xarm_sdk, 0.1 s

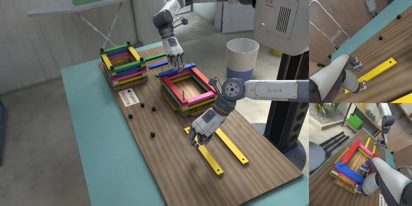R 470 -220 115, 2 0 -100, 10 100 0, 36, tips 15 21 124, 23 72 125, 6 72 125, -10 40 64, -21 39 57. L 620 185 65, 0 0 -100, -100 10 0, 36, tips 14 -21 124, 24 -72 125, 6 -72 125, -10 -40 66, -22 -40 60. Base. Camera 999 694 756, -31 -72 -63, -88 46 -10
right.set_servo_cartesian([469.8, -219.8, 114.6, 179.9, 1.0, 174.3])
right.set_gripper_position(319)
right.move_thumb(15.3, 21.2, 123.8)
right.move_index(23.5, 72.2, 125.0)
right.move_middle(6.1, 72.2, 125.4)
right.move_ring(-9.8, 40.5, 63.7)
right.move_little(-21.4, 39.3, 57.3)
left.set_servo_cartesian([619.7, 184.5, 65.1, -180.0, -0.3, -95.7])
left.set_gripper_position(320)
left.move_thumb(14.4, -20.9, 123.9)
left.move_index(24.0, -72.1, 124.9)
left.move_middle(6.0, -72.0, 125.1)
left.move_ring(-9.7, -39.9, 66.2)
left.move_little(-21.7, -39.5, 59.8)
base.move(0.0, 0.0, 0.0)

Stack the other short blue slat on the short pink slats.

right.set_servo_cartesian([463.6, -250.2, 130.6, 180.0, 1.0, 174.3])
right.set_gripper_position(323)
right.move_thumb(15.5, 20.9, 123.9)
right.move_index(23.4, 72.0, 125.9)
right.move_middle(6.0, 72.7, 124.6)
right.move_ring(-9.8, 40.5, 65.8)
right.move_little(-21.0, 39.3, 58.3)
left.set_servo_cartesian([619.5, 184.5, 65.3, -179.9, -0.3, -95.7])
left.set_gripper_position(322)
left.move_thumb(14.6, -20.5, 123.9)
left.move_index(24.0, -72.5, 124.9)
left.move_middle(6.0, -72.8, 125.1)
left.move_ring(-9.7, -40.0, 65.9)
left.move_little(-21.6, -39.5, 59.9)
base.move(0.0, 0.2, 0.0)
